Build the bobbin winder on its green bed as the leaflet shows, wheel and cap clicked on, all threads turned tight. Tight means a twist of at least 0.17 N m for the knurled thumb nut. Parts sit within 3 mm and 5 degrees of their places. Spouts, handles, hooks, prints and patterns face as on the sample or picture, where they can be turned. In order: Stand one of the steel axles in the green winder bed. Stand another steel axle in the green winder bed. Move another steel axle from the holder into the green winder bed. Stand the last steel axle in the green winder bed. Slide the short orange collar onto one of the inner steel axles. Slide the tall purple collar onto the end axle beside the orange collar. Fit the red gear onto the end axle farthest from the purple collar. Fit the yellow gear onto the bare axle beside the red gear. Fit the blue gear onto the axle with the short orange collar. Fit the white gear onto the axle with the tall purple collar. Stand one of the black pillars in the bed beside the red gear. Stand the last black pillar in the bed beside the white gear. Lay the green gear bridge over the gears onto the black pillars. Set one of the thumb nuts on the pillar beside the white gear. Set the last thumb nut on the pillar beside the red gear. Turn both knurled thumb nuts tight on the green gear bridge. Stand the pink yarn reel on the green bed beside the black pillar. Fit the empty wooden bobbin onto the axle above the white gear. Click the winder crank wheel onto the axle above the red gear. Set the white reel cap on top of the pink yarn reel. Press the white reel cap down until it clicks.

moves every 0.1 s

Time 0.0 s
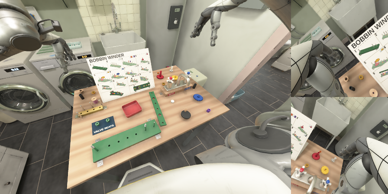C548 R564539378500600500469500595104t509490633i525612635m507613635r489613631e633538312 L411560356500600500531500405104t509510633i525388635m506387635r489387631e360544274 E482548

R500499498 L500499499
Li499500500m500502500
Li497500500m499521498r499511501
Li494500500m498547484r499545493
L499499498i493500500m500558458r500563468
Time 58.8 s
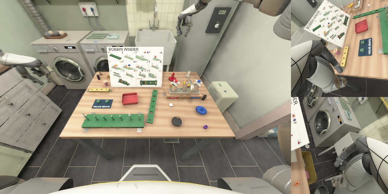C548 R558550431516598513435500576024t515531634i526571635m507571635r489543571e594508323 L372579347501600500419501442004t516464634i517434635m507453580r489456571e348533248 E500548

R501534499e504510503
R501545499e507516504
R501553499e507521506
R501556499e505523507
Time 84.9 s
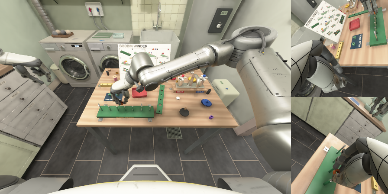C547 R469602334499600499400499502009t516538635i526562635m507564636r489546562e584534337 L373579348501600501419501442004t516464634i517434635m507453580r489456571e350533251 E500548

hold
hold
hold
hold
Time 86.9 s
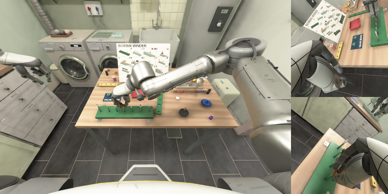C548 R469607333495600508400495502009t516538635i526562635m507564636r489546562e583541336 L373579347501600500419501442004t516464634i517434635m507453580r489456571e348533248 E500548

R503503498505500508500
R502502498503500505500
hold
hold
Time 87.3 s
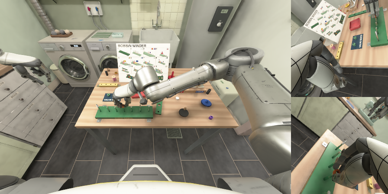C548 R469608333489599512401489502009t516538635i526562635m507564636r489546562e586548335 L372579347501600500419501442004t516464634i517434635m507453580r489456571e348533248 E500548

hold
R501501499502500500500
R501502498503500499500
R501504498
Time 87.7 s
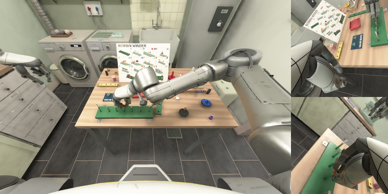C548 R469609333490599514401490502009t516538635i526562635m507564636r489546562e586549335 L373579347501600500419501442004t516464634i517434635m507453580r489456571e348533248 E500548

R500503499
R501502499
R501500499
hold
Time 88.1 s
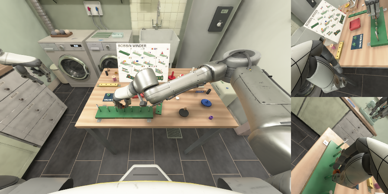C548 R469610333490599514401490502009t516538635i526562635m507564636r489546562e586550335 L373579347501600500419501442004t516464634i517434635m507453580r489456571e348533248 E500548

hold
R500501499501505500500
R500504498501510499500
R500506498500517499500
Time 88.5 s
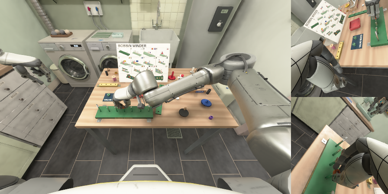C548 R469611333493599516401491511009t516538635i526562635m507564636r489546562e585553335 L373579347501600500419501442004t516464634i517434635m507453580r489456571e348533248 E500548

R500507498500523500500
R500508498501527500500
R500508498501529500500e477525502
R499508498501529500500
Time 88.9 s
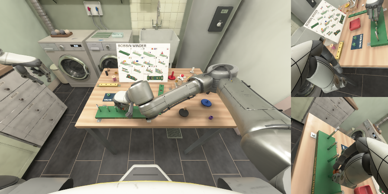C548 R469615332499599517413491548009t516538635i526562635m507564636r489546562e579565336 L373579347501600500419501442004t516464634i517434635m507453580r489456571e348533248 E500548

R499509499501528500500
R499510499501526500500
R500511499500522500500
R501511498500513500500
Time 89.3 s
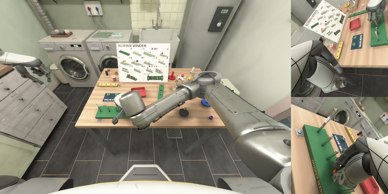C548 R468619332504599516434491575009t516538635i526562635m507564636r489546562e568573336 L373579347501600500419501442004t516464634i517434635m507453580r489456571e348533248 E500548

R501510499
R501506499
hold
hold
hold
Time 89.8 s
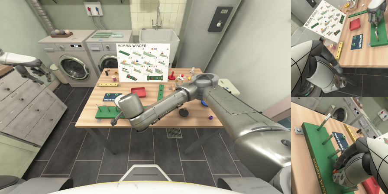C548 R468620332505599517435490576009t516538634i526562635m507564636r489546562e567576335 L373579347501600500419501442004t516464634i517434635m507453580r489456571e348533248 E500548

R502499501493500503500e510500499
R503497502487500507500
R503496502490500506500
hold
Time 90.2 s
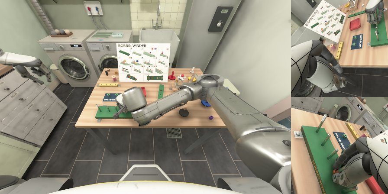C548 R469620333499600504436496577009t516538635i526562635m507564636r489546562e572576334 L373579347501600500419501442004t516464634i517434635m507453580r489456571e348533248 E500548

hold
hold
R501499499
hold
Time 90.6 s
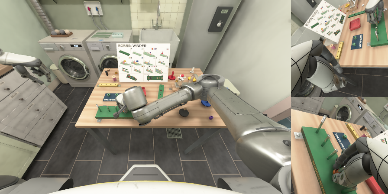C548 R469620333499600504436496576009t516538635i526562635m507564636r489546562e572576334 L373579347501600500419501442004t516464634i517434635m507453580r489456571e348533248 E500548

R502500499
R501502499499499500500
R501503500498499500500
R501503500
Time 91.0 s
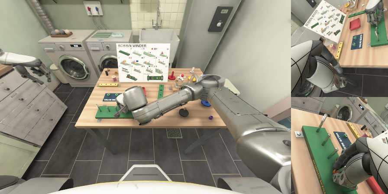C548 R469621333499600503435497576009t516538635i526562635m507564636r489546562e573577334 L373579347501600500419501442004t516464634i517434635m507453580r489456571e348533248 E500548

hold
R501501499
hold
hold
R501499499
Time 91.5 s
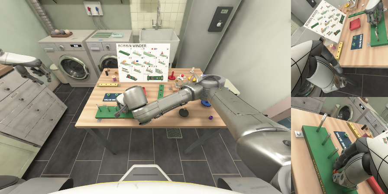C548 R469621333499600502435497576009t516538634i526562635m507564636r489546562e573577334 L373579347501600500419501442004t516464634i517434635m507453580r489456571e348533248 E500548

hold
hold
hold
R501500499t501505499i499498500m500497499
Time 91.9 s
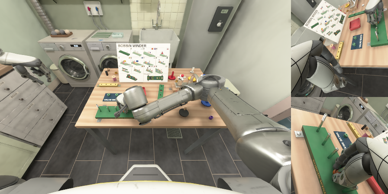C548 R469621333499600502435497576009t516538635i526562635m507564636r489546562e573577334 L373579347501600500419501442004t516464634i517434635m507453580r489456571e348533248 E500548

R501501499t500501500i500499500m500499500
Rt500499500i500501500m500501500
R501500499
R501492499500499500500t500498500m500501500
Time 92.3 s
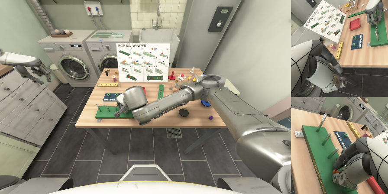C548 R469621333499600502435498576012t516537635i526564635m507566636r489546562e573577334 L373579347501600500419501442004t516464634i517434635m507453580r489456571e348533248 E500548

R501481499500497500500i500501500
R501466499500495500500t499495500i500504500m500504500
R502454499500494500500t499494500i500508500m500507499r500498504
R505446501500494500500i500506500m500505499r500499506e506459506
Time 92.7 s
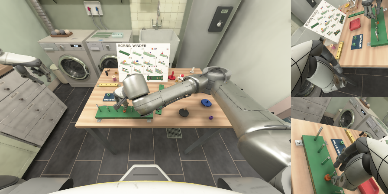C548 R469606333499600502430498571022t515532635i526569635m507571636r489545564e574568336 L373579347501600500419501442004t516464634i517434635m507453580r489456571e348533248 E500548

R510445502500493500500i500503500r500499506e513456504
R521450506500493500500r500499505e525458499
R533458510500493500500r500499504e538467493
R544470515499493500500
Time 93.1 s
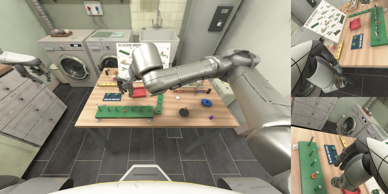C548 R479586336499600502423497564025t515530635i526571635m507572635r489544570e584551336 L373579347501600500419501442004t516464634i517434635m507453580r489456571e348533248 E500548

R551483516499493500500
R554493518499493500500
R554497518500493499500
R553499518500493499500
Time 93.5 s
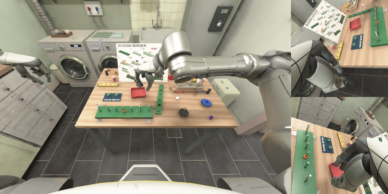C548 R500584344499600501417498555025t515530635i526571635m507572635r489544571e608548326 L372579347501600500419501442004t516464634i517434635m507453580r489456571e348533248 E500548

R554499518500493500500
R555501516500493500500
R556502514500493499500
R556505509499493499500
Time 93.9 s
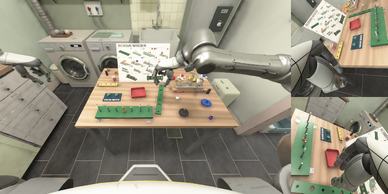C548 R523584351499600501411498546025t515530635i526571635m507572635r489544571e627546311 L372579347501600500419501442004t516464634i517434635m507453580r489456571e348533248 E500548

R556509503499493499500
R555513496500493500500
R554516490500493500500e527491458
R552519484500492499500
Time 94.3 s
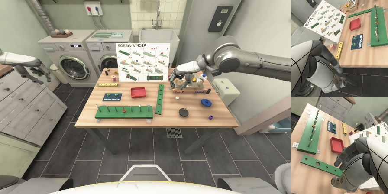C548 R545590349498600501407498537025t515530635i526571635m507572635r489544571e640543293 L372579347501600500419501442004t516464634i517434635m507453580r489456571e348533248 E500548

R549522480500492499500
R546523477499493499500
R546524476499493499500
R546523475499493499500
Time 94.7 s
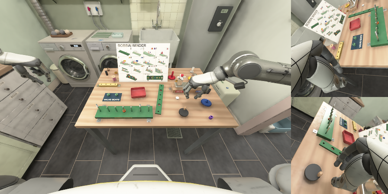C548 R565600340499600501404499527025t515530635i526571635m507572635r489544571e649539275 L372578347501600500419501442004t516464634i517434635m507453580r489456571e348533248 E500548

R546523475500493499500
R546524475500493499500
R546524476499493499500
R544524477499495499500
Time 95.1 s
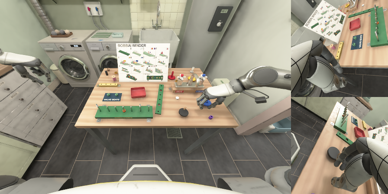C548 R584610331499600500402499518025t515530635i526571635m507572635r489544571e652533260 L372578348501600500419501442004t516464634i517434635m507453580r489456571e347533249 E500548

R539524479
R529521484
R518516490500499500500
R508509495
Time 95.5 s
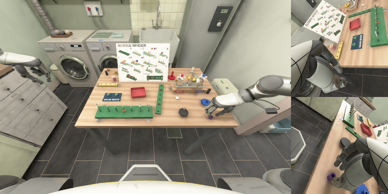C548 R594618325499600501401499516025t515530635i526571635m507572635r489544571e652530253 L372578348501600500419501442004t516464634i517434635m507453580r489456571e347533249 E500548

hold
hold
hold
hold
R501502500
